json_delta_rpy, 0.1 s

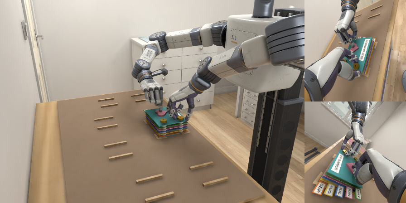R 461 -34 77, 0 51 -86, 0 86 51, 0, tips 21 44 81, 17 50 125, 6 43 75, -10 40 66, -22 39 60. L 407 51 74, -1 0 -100, -71 71 0, 29, tips 15 -25 124, 24 -68 125, 6 -69 125, -10 -40 66, -22 -38 59. Base. Camera 815 876 518, -31 -87 -39, -94 34 -2

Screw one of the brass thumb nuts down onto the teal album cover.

{"left": {"position": {"x": 0.6, "y": -0.7, "z": 0.0}, "rotation": {"roll": 0.1, "pitch": -0.3, "yaw": 11.8}}}
